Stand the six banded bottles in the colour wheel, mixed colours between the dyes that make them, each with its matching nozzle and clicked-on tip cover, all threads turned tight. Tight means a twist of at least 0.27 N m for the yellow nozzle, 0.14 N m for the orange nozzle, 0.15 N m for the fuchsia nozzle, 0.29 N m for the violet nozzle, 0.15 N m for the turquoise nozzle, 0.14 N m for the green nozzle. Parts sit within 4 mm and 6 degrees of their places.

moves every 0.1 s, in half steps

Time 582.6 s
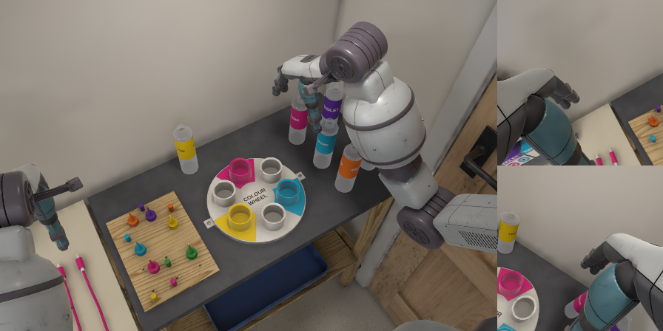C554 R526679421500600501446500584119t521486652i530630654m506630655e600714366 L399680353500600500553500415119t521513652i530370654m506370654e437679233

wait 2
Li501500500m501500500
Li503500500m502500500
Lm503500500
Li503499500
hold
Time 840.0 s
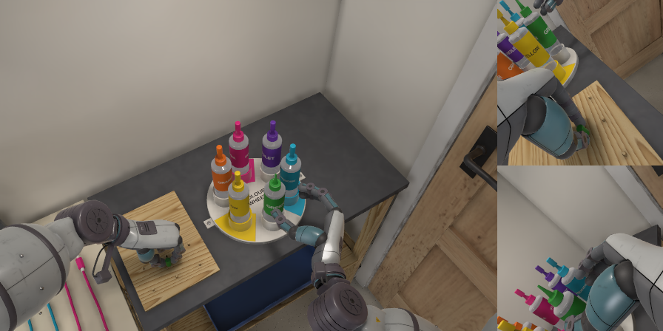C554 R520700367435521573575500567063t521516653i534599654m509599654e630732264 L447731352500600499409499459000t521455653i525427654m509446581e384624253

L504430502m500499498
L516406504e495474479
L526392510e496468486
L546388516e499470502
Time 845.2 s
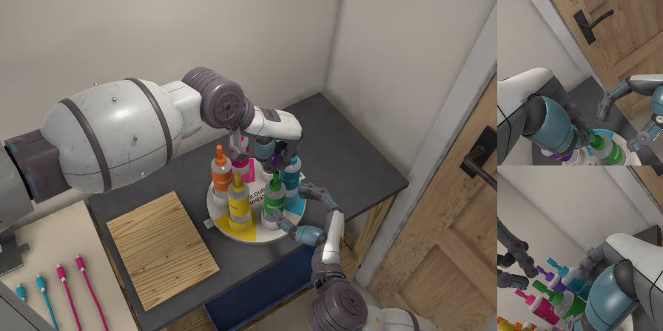C554 R520700367435521573575500567063t521516653i534599654m509599654e630732264 L511677380500600499409500459000t522452653i525432655m508446593e402603298

Lt500499499
L500504500t500494498i501508498m500500499e500494500
L498510499t501488496i502513495m501501496
L498514499i502512496
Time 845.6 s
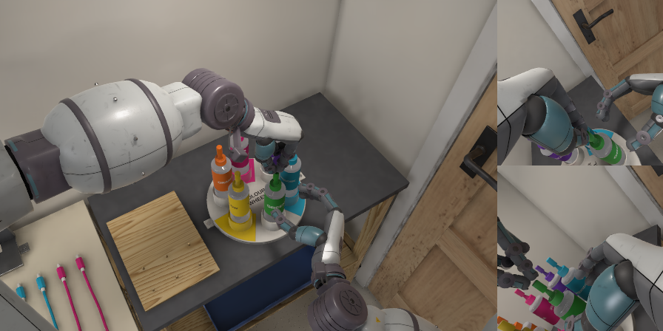C554 R520700367435521573575500567063t521516653i534599654m509599654e630732264 L511678379500600499409499459000t521451653i525436655m508446591e402603298

L497516501t500496499i500503499m500500496
L497518501t500498499m500500496
L497524501t501493498i502508498m500500496
L497530501t501486495i502513495m500500496
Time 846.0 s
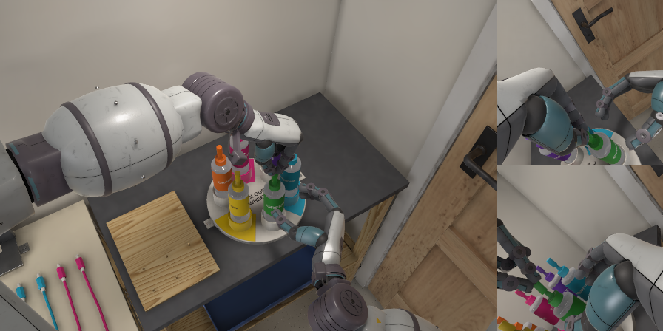C554 R521700367435521573575500567063t521516653i534599654m509599654e630732264 L511680379500600500409500459000t521451653i525436655m509446586e402604298

L497532501t502485496i503514495m500500496
L496534500t501491498i501506498m500499497
L493534501t502485496i502511496
Lt501490498i500506498
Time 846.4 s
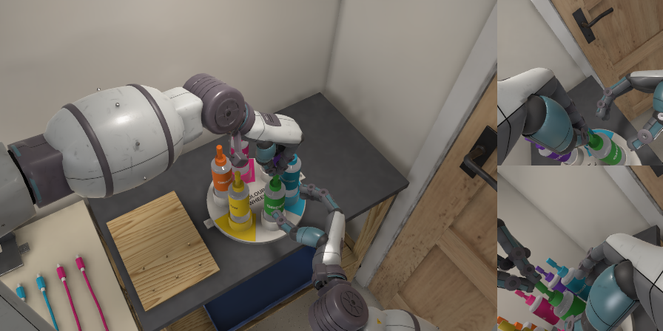C554 R521700366435520573575500567063t521516653i534599654m509599654e630732264 L512680380500600500409500459000t521452653i526438654m509446582e402604298

Lt501492498i500505499m500500502
Lm500500503
Rt500498500i500502500m500502500 L493532501m500500503
R500496504t500495500i500506500m500506500 L493522501
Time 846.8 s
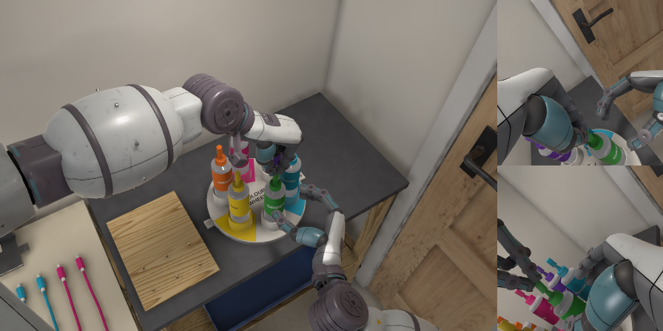C554 R521700366435521573575500567063t521516653i534599654m509600654e630732264 L511680379501600500409501459000t521450653i525435655m509446584e402605298

R502492501t500492500i500509500m500509500 L495508502i501506498m500500501e502494501
R501488498t500489500i500510500m500510500 L495492502t501510502i499490502m500500503e499488497
R502486496t500489500i500511500m500511500 L493478501t500541503i497459503m500500506e498486495
R504486493t501488500i500511500m500511500 L478464495t500556500i497439498m500500507e486488476
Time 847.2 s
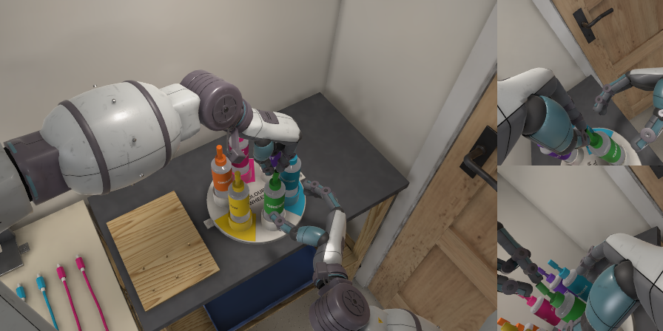C554 R521698366435521573575500567086t521505653i534611654m509611654e630733264 L510678380500600499409500459008t521462656i524422658m509446588e402603298

R505484491t501489500i500511500m500511500 L458456489t500551496i498448495e476486460
R503488490t500489500i500511500m500511500 L433458481t501530495e467494443
R502490492t500490499i500507501m500511500 L414462478e461502430
R503490495t500493498i500504500m500508500 L402466478e460504423
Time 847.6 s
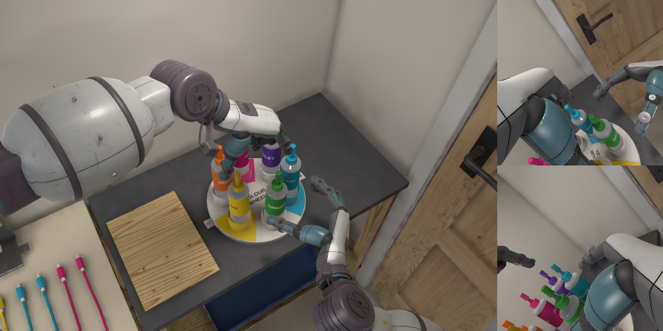C554 R522695365435521573574500567115t521490653i534626654m509626654e630732264 L498669376500600500409500459085t521513652i522371653m509446593e396602287

R503490495t500496499i500504499 L398474478e463506422
L397480480e466512424
L398490478e471516429
L401490480e474512431
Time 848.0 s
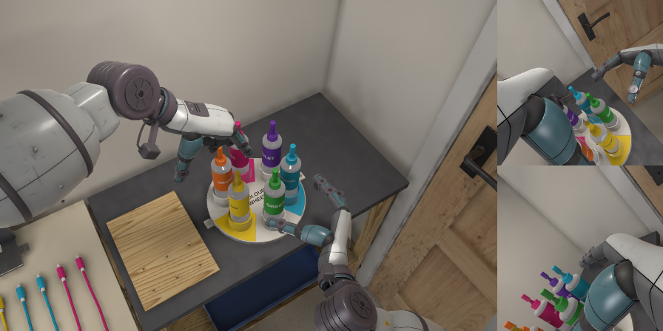C554 R522694364435521573574500567119t521486652i534630653m509630654e630732264 L477665372500600500409500459086t522514652i522370653m509446593e389604271

L410490480e479508438
L431492485e488506459
L456498489
L481498497
